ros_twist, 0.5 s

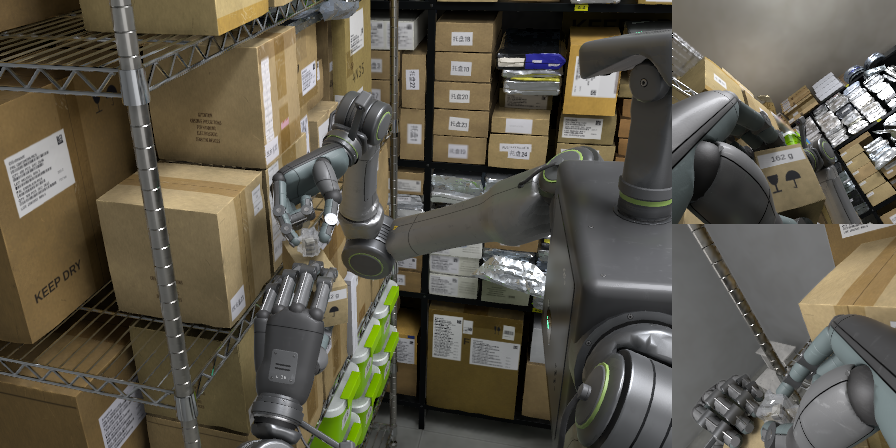R 490 -48 1354, -27 79 -55, 95 32 0, 13, tips 18 33 148, 18 77 150, 8 53 77, -12 51 68, -26 49 62. L 452 14 1286, -7 -100 -1, 3 1 -100, 62, tips 18 -14 148, 24 -94 149, 5 -95 149, -15 -94 145, -33 -91 130. Camera 253 832 1821, 19 -87 -44, -98 -20 -3

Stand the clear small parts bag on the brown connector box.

right_twist: {linear: {x: 0.001, y: -0.002, z: -0.007}, angular: {x: 0.00, y: 0.00, z: 0.00}}
right_gripper: {position: 0.000}
right_thumb: {thumb_x: -0.002, thumb_y: -0.001, thumb_z: 0.002}
right_index: {index_x: 0.000, index_y: 0.000, index_z: 0.000}
right_middle: {middle_x: 0.000, middle_y: 0.000, middle_z: 0.000}
right_ring: {ring_x: 0.000, ring_y: 0.000, ring_z: 0.000}
right_little: {little_x: 0.000, little_y: 0.000, little_z: 0.000}
left_twist: {linear: {x: 0.000, y: -0.001, z: 0.000}, angular: {x: 0.00, y: 0.00, z: 0.00}}
left_gripper: {position: 0.047}
left_thumb: {thumb_x: 0.000, thumb_y: 0.000, thumb_z: 0.000}
left_index: {index_x: 0.000, index_y: 0.000, index_z: 0.000}
left_middle: {middle_x: 0.000, middle_y: 0.000, middle_z: 0.000}
left_ring: {ring_x: 0.000, ring_y: 0.000, ring_z: 0.000}
left_little: {little_x: 0.000, little_y: 0.000, little_z: 0.000}
